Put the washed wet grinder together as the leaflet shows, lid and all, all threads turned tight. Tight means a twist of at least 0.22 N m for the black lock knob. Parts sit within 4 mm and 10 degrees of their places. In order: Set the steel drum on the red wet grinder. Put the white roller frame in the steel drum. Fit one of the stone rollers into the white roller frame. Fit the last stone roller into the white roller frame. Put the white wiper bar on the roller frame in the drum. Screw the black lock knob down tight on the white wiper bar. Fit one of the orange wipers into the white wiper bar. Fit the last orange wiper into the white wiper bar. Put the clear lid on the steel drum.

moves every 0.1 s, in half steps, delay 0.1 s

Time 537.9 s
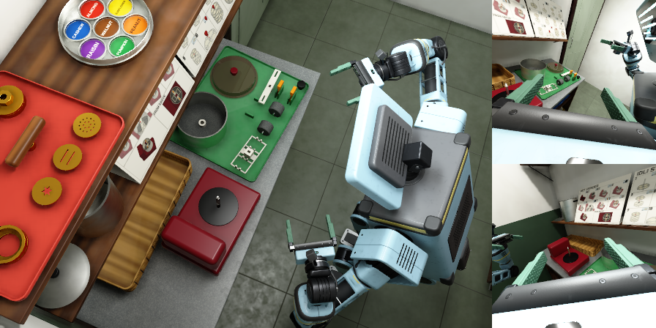C568 R585837452408506460460498592110e684875517 L556852348490516598599493511110e563919279

hold
R500494500 L500494500
R503482499e487500499 L501482498e512480484
R504466498502500501500e482492499 L503468499502500501500e522464476
R504454498501500503500e480480498 L504456498501500503500e520452475
R501446498e472478497 L503446499e514440473
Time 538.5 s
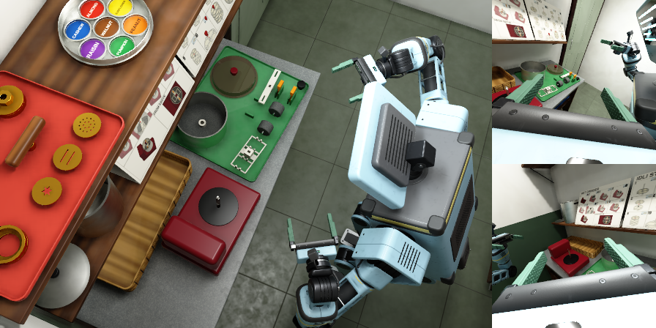C568 R585831452408506460460497592110e682874517 L557847348490515598599493511110e564915276

R501446498e477472496 L501446498e512440479
R503454499e492466493 L501454498e513452489
R503458499502500501500e500466493 L503458499502500501500e515458495
R503458499e500466493 L503458499e515458495
R501462498e501468491 L500462500e515460495
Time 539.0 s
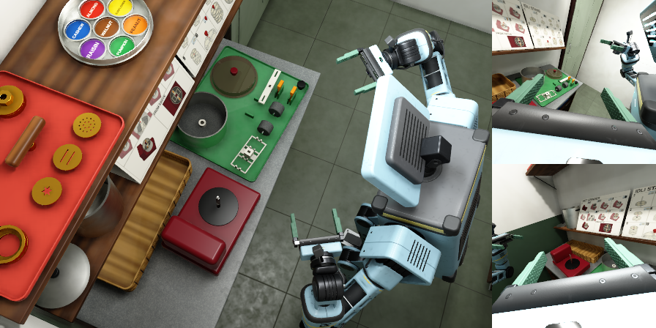C568 R586817452408505460460496592110e677866515 L557833347490514598599494511110e568900271

R500464500e502470489 L500464500e516460496
R500464500e503470488 L500464500e519460495
R500462500e501470487 L500462500e521456492
R497468501e502476485 L497468501e525456489
R493482503499500497500e507482481 L493480503497500498500e529464490
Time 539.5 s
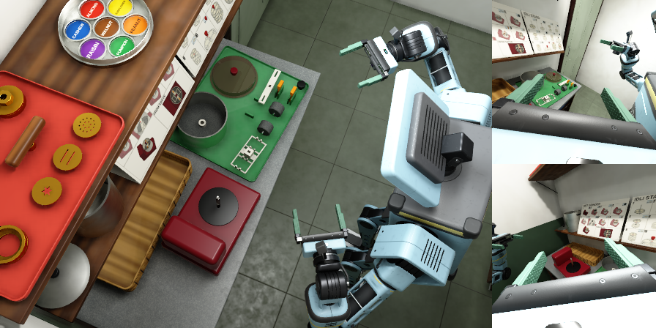C568 R586807452408505460460496592110e678858513 L557822347490514599599494511110e573888269

R490500506498500496500e505496484 L492496505498500496500e528476489
R491508504e501504491 L493504503e517492491
R495510501499500497500e494508499
L501496498
hold
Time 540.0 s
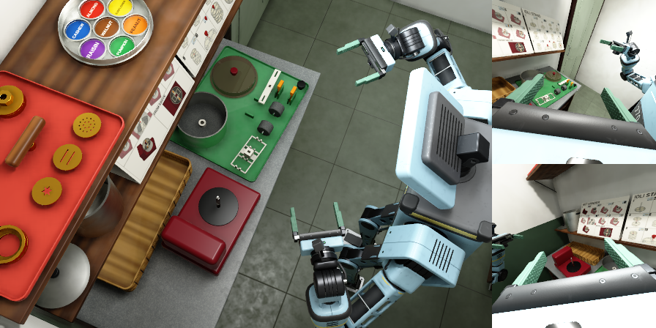C568 R584807453409506460460498592110e678857509 L556822348490515598599492511110e578883267

hold
B503501501
B512502503
B525504506
B537506510
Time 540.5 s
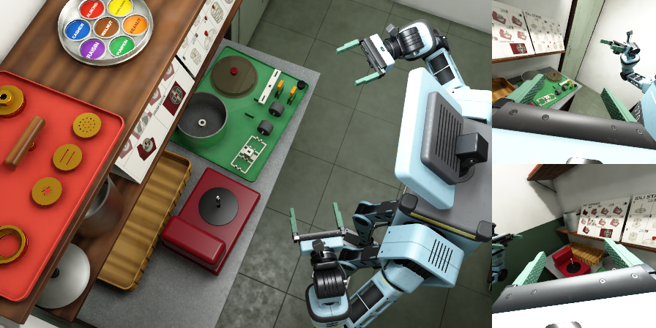C568 R582806452409506460459497591110e676856510 L554821348489515598599493512110e576883267

B547508512
B555509514
B560510516
B563511517
B563511516
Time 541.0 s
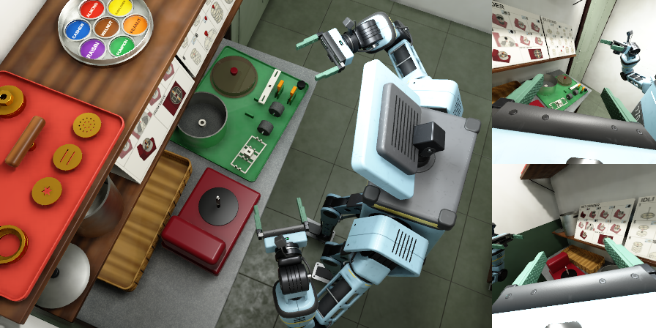C568 R549806456411506455455497589110e643856518 L527821351484515598598493517110e556883270

B560511515
B555510514
L507496497500500500500 B548508513
B538506511
L506498501 B528505508
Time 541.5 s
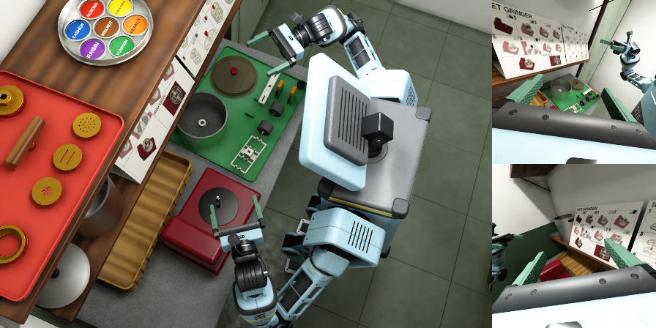C568 R514807458414506450450498586110e604856525 L497822351479516597597492522110e531883273

B516503504
hold
hold
hold
hold
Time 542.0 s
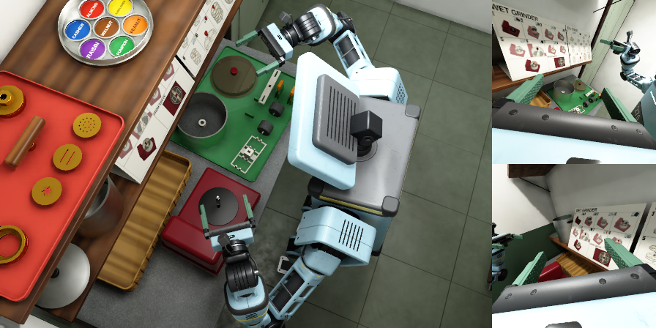C568 R509806458414506449449497586110e594856526 L493821351478515596597493523110e524883273

hold
hold
hold
hold
hold
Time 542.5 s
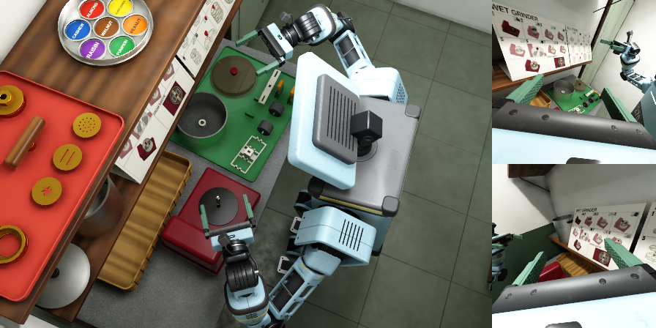C568 R508806458414506449449497586110e594856527 L493821351478515596597493523110e524883273

hold
R483516513502506497460 L470512515496496500460
R470534527505512491460 L444526532492490498460
R463554534504516489460 L434538549488486497460
R463566534505520487460 L435548562488484497460
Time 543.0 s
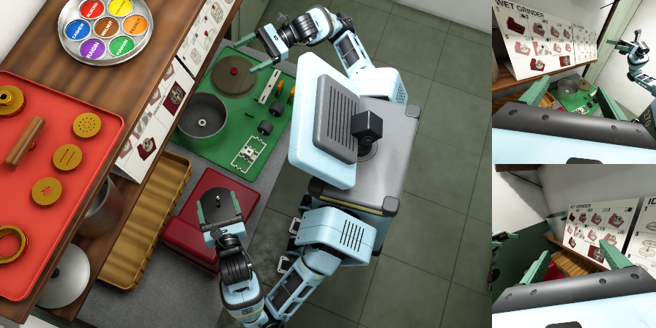C568 R504811462412511454454497589085e594857526 L485825356474520595596493528081e523881273

R464574532506520485462 L444554571488484497467e472488516
R467576532506520485500 L452558576488484497500e467496529
R469576528506520485500 L460558579489486496500e463502539
R473576526504520486500 L468560581489486496500e463510550
R476582525505522484500 L477564582489486496500e466520561
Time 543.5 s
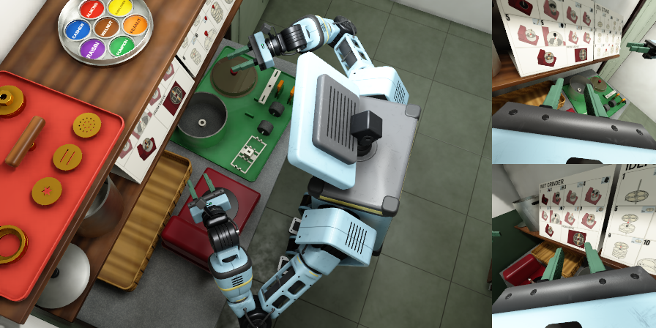C568 R495832471407525473471498596039e595861526 L472841376463532587591494541040e515878278

R481580524505522484500 L487564581489486496500
R486582520502520485500 L497568580489484496500
R489584519502520485500 L503570576489484496500
R493584519503522483500 L513572573488484493500
R497584517501522482500 L520576568488484493500
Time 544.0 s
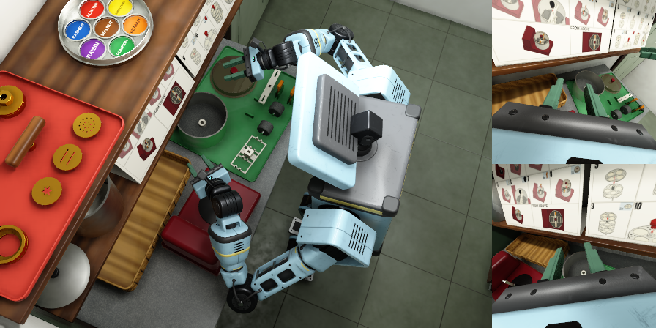C568 R490855477408539492490498600039e595868523 L470860397453542577584495554040e508885296

R503584514499522483500 L528578559486482492500
R505584515499524483500e498526487 L528582554485480491500
R499582518500522484500e492524486 L507576558486480492500
R487580522499522483500e485528482 L480572565487482490500
R480580525499522483500e480530479 L466570568487484490500
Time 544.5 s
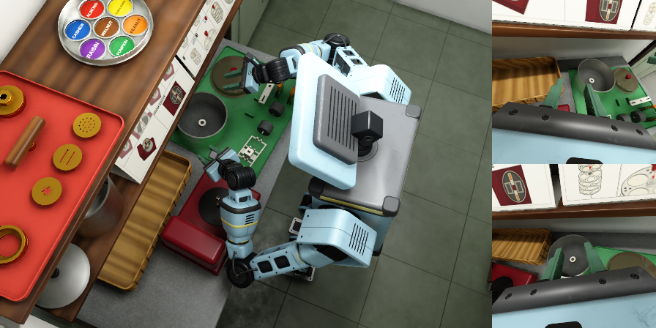C568 R490878482416554510511499599039e593876519 L475881414445556562573497568040e509895316

R480580525498522485500e481528477 L464570569489484491500
R483582525496522484500 L464570565489484491500e483482560
R484578523496522484500 L464566565489484491500e467458552
R484580523496522484500 L461568565490482489500e470456559
R482580522495520485500 L463568566491482488500e483464571
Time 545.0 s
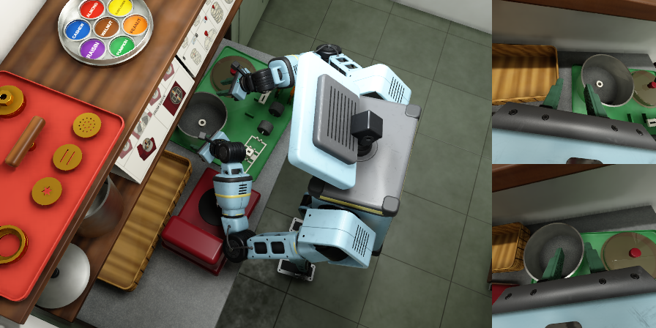C568 R485900488429567524532499595039e588884513 L465901432442567546562499579040e506892335

R484576523494520487500 L463568566491484488500e490464575
R485570521494520487500 L467564564493486489500e490452575
R488556516494516490500 L472552551494488490500e492454565
R491538511495510492500 L479536536495490492500e497462552
R497522505498506496500 L489520519e499480530
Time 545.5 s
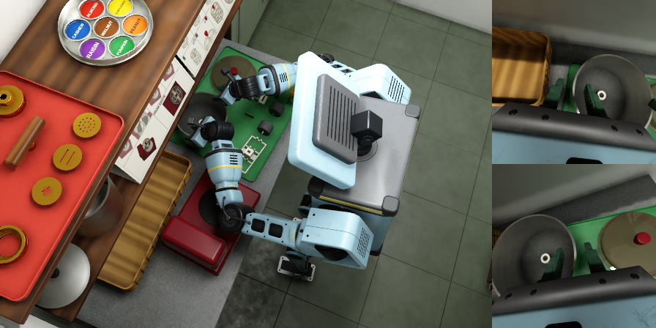C568 R480918494442576531547500588039e583890506 L457918448443576533550500587040e503881355

L496504507
hold
hold
hold
hold
R488502505500500500490 L495516501500500500490e497494501
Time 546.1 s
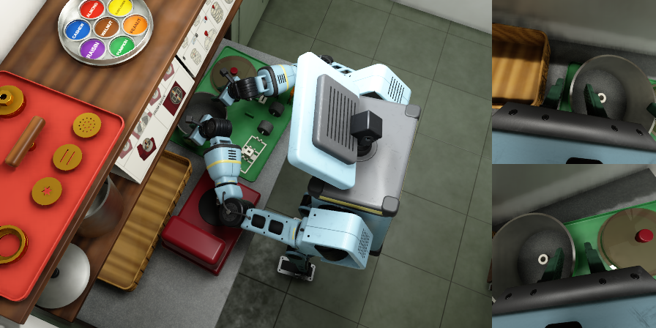C568 R480920494444576532549500587039e582890505 L456919450444577531549500587040e503878358

R477508507 L489534503e497490505
R476530509 L484550507e498486511
R483550509501498498500 L483556509e500484516
R489550507 L484548507e501486517
R491534507 L490532506e502490515
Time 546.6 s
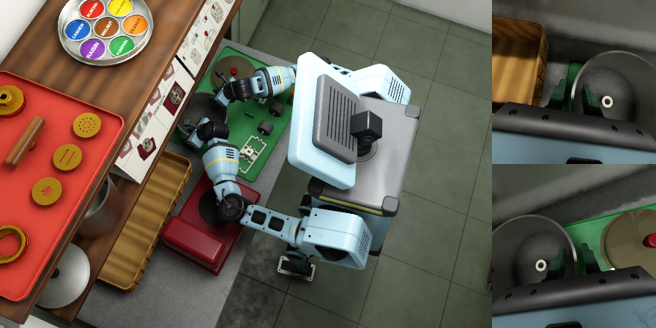C568 R476926496444577531548500587029e579891503 L453930451444577531549500587030e503875361

R496518502 L496516502e502494508
Le499498502
hold
R500498500500500500470 L500500500500500500470
hold
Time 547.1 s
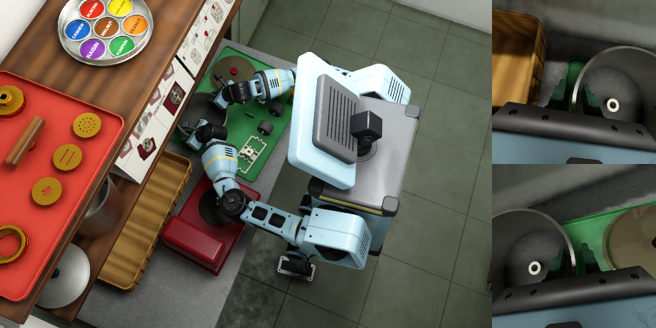C568 R475931497444577531548499588029e579893502 L452934452444577531549500587030e503874363

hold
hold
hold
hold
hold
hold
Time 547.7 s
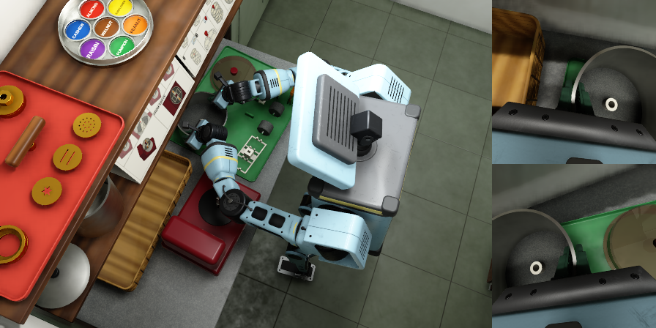C568 R474931497444577531548500588010e579893502 L452934452445577532549499587010e503874363

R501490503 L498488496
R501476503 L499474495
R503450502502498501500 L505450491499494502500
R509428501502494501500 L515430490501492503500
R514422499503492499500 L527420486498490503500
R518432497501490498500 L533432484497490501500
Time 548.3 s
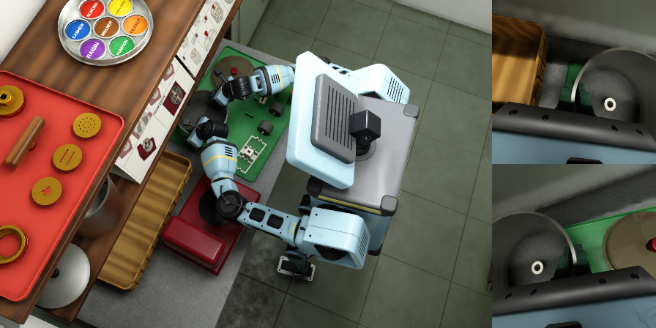C568 R475922497443577529546501589012e579890505 L454926451443576531547499589012e500871360

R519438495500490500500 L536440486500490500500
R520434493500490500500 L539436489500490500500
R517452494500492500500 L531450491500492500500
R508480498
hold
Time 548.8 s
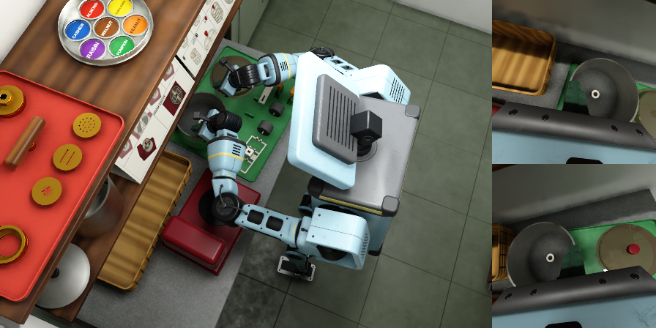C568 R480905495440576525538500592000e581884510 L463908448440576525539500592000e497866358

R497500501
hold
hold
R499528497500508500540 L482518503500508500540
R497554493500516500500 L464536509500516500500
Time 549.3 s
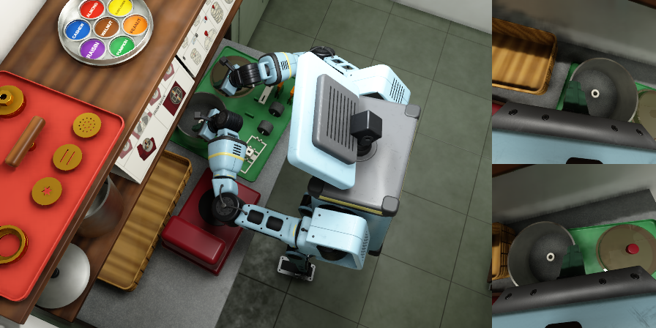C568 R480905495441577524538500593000e581884510 L463908448440576525538500592000e497866358

R495560492500516500500 L460540509500516500500
R494542494502512501500 L470528508500512500500
R499524497500508500500 L485516505500508500500
R501508498 L496506502
L500498500500500500500
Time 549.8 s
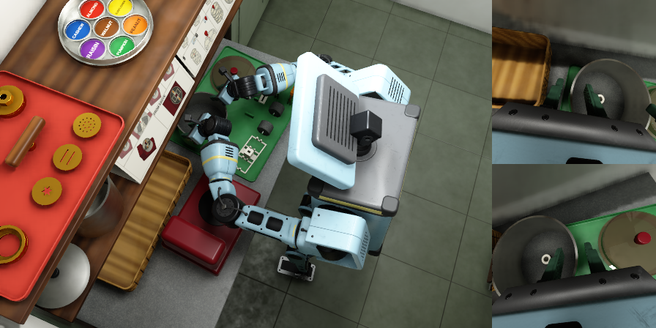C568 R480917493444577531549500587040e580890505 L455916450444577531549500587040e497868357

hold
L500500500
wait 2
R490514506502500501490 L498530503500500500490
R481530512 L494558506
R479548511 L489570507
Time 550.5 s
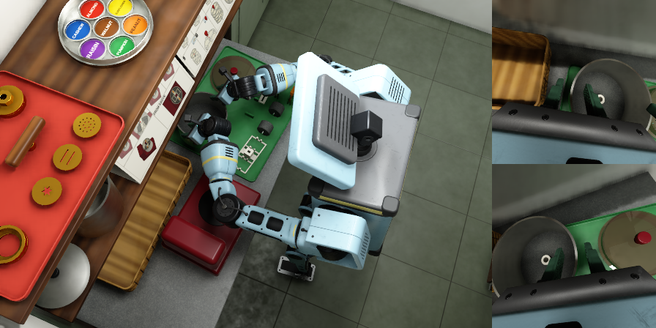C568 R479918494444576532549500587033e580890505 L455918450444576531549500587032e498869358

R482554510500498500500 L484562507
R487550506 L489550507
R492534505 L492534505e510502515
R496516502 L495516504e502494508
hold
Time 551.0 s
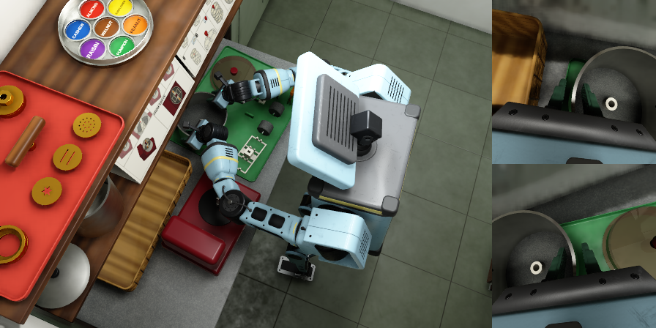C568 R474930497444576531548499588030e579893502 L452934452444577531549500587030e503874363

R500502500
R500498500500500500470 L498498499500500500470
hold
hold
L499500497
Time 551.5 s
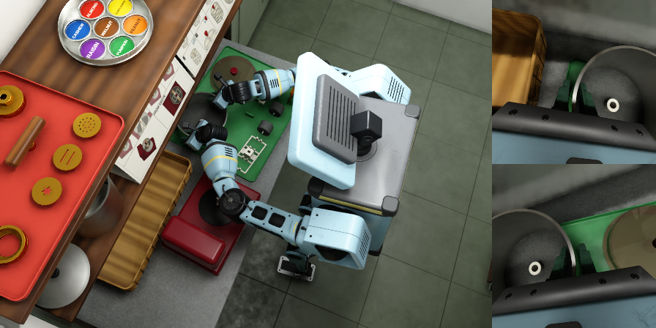C568 R474931497444576531548500588014e579893502 L452934452444577532549500587012e502873363

hold
hold
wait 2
R501490503 L498488496
R501474503 L500474496
R506448501503496499500 L510446492499496502500
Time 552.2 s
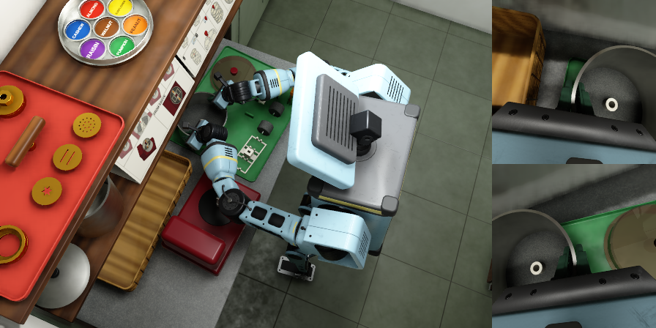C568 R474930496444577530548501588010e579893502 L452934452445577532549499587010e502873363

R512422500503494502500 L522422487499492502500
R521416496504492500500 L536410482498490503500
R524414495503490499500 L545410480499488502500
R529416499504492500500 L550416483499488502500
R533420499504492500500 L553422485499488502500
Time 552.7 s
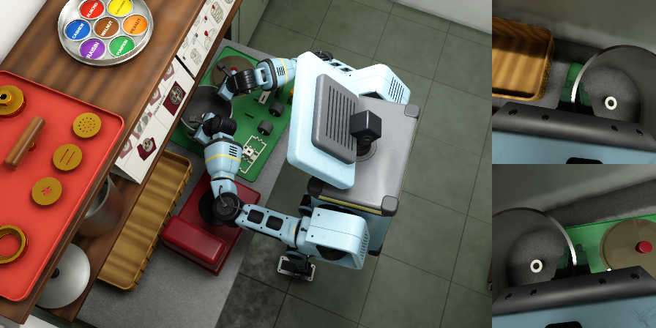C568 R478912494441577524539502592009e581887508 L460915448442577527541499591010e497868358

R536422498504492500500 L558422485499488502500
R536420498504492500500 L560422485499490502500e490460506
R536422498504492500500 L562424486501490503500e488444509
R536422498506492501500 L561426487502490501500e488430512
R533430499506494501500 L556432489500492500500e492434514
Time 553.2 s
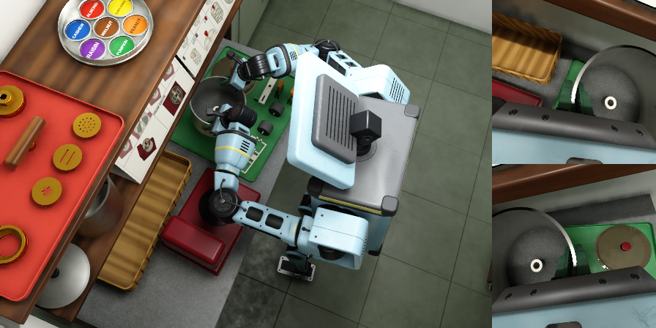C568 R488892493439577517528502596009e585880515 L475895445438576520530500595010e495858358

R529436499504496500500 L548438489498494499500e496436514
R522448499504498500500 L540450491498496499500e498440511
R513458501505500503500 L529460494499498502500e500446507
R506478501 L519480495e500470504
R502488504 L508490498500502500500e497488501
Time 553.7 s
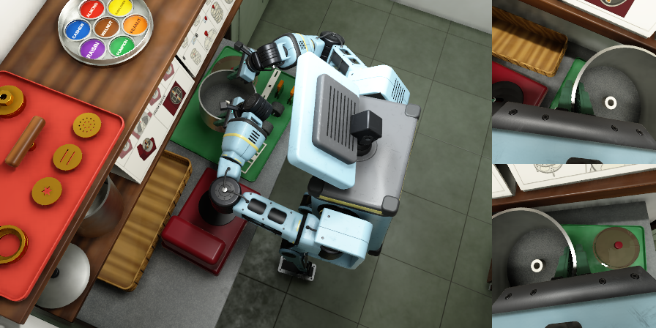C568 R495880491438577512522502598009e587873519 L484883442437577515524500597010e494842362

Le498496499
hold
B500500501
L505496499 B496504507
B488511518
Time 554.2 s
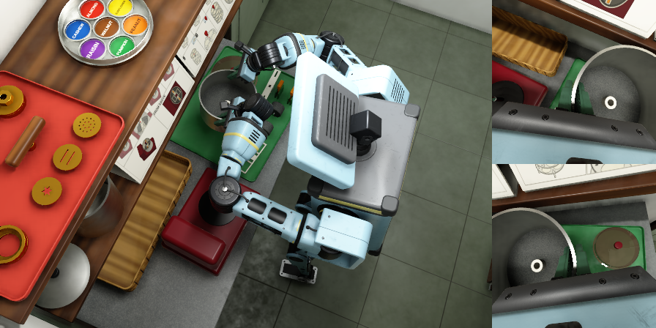C568 R494880491438577512521502598009e587873519 L484882442438577515523500597009e494841362

B480519530
B474525540
R503488495 B470529546
B468530548
B469528546
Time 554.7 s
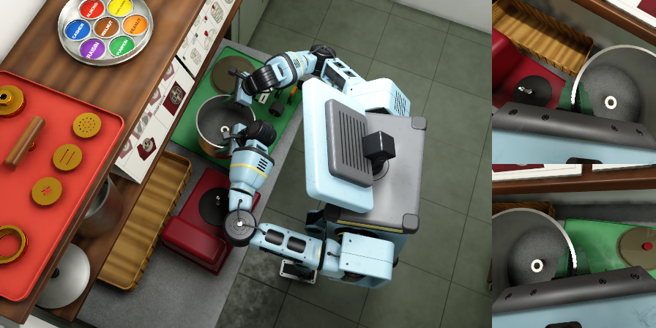C568 R490880460437577504508502600009e579873504 L486882411436577506510500599009e505841336

B473524541
R500492507505504503500 B480518531
B488512519
B496505508
hold
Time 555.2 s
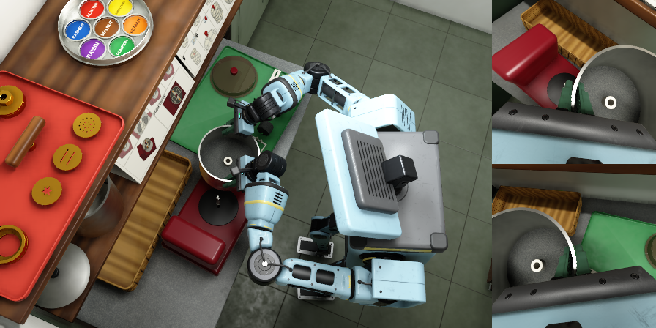C568 R490879434436577496496501600009e572873486 L492882384436577499498500600009e521841309

R495494509
hold
hold
hold
hold
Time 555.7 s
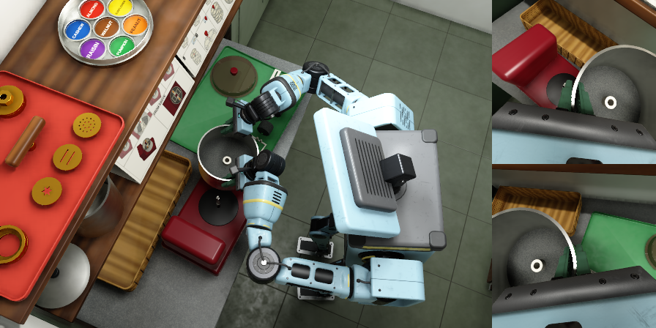C568 R489880435436577496496501600009e572873486 L492882385436577499498500600009e521841309

hold
R495500474501500498500 L495496474501502498500
R487502443 L487498443
R480498421504500498500 L480500421500502496500
R477490414504500498500 L477502414500500496500
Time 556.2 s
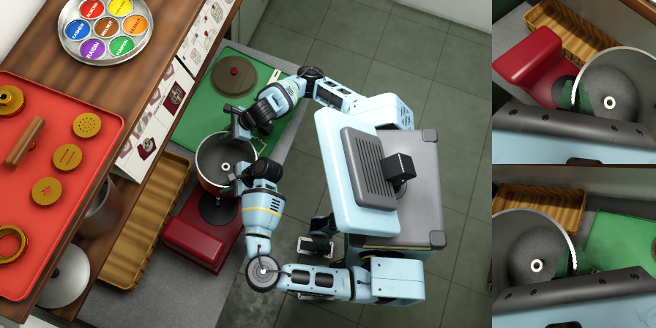C568 R487881427438578496496502600009e567875481 L490883377437577499498500600009e520841303

R480492416504500498500 L479500418500500496500
R484496425e448490446 L481502426499500495500
R489496440501498498500e460478465 L486500441
R492494458501498498500e472480476 L491500457499498497500
R499494478e485490486 L496498479
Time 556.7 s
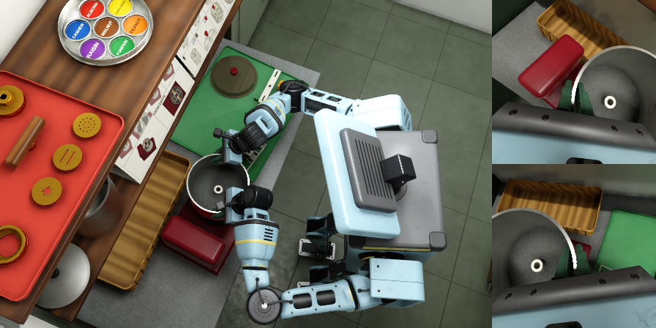C568 R481881407441581498496500600009e552874466 L484884357440580501499498600009e521843282

R501494494
L502496501
L502496501497500501500
hold
hold
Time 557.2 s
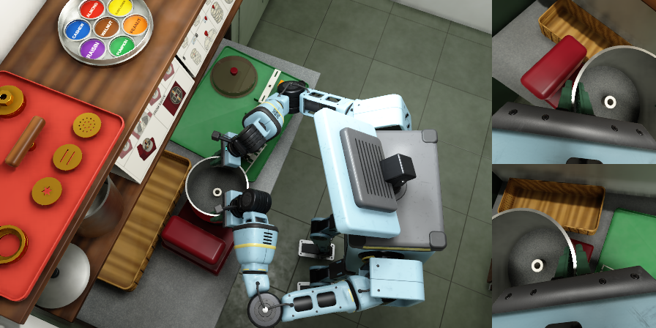C568 R480882406441581497496500600009e550873464 L483885356441580501499498600009e522843279

hold
hold
R504504500 L502504501
R505516499500498500500 L502514501496498500500
R505522499 L502520501
R504520498500498500500 L500518500
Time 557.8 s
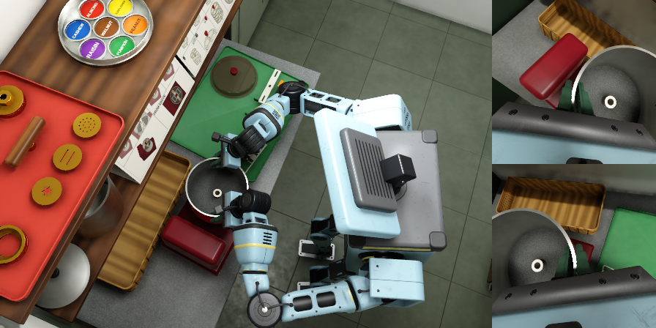C568 R480885406441581497496501600009e551874465 L483888356441581501499499600009e522844279

R504518498 L501518498
R507514497 L503516499
R507506497
L500500500
hold
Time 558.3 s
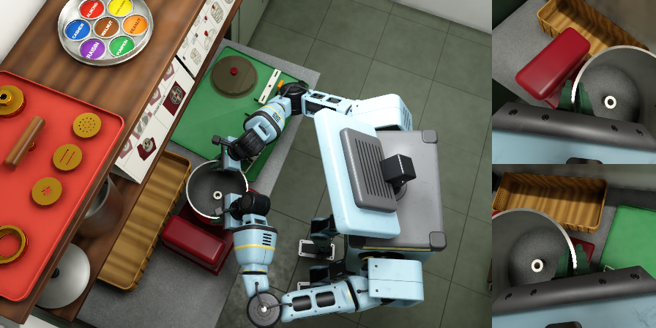C568 R480890406441581497496501600009e553877465 L483893356441581500499499600009e522847279

hold
R507514497 L501514498
R505534496 L500536500
R505546496 L500548500e500522507
R505542496 L500544500e499518509
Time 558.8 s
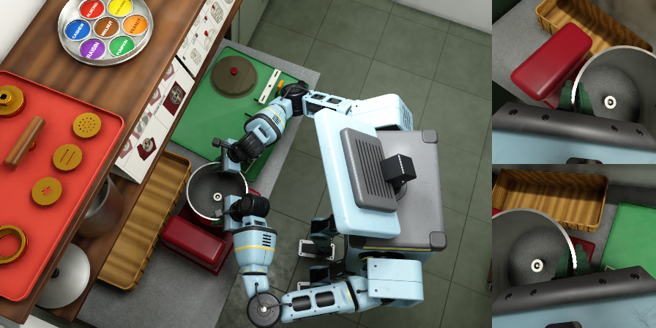C568 R480895406441581497497501600009e554879465 L483898356441581501499499600009e522849279

R508536495 L500536500e501516510
R508526495 L500528500e501514510
R505510496 L500510500e499504509
L500502500e498500511
Le499498509
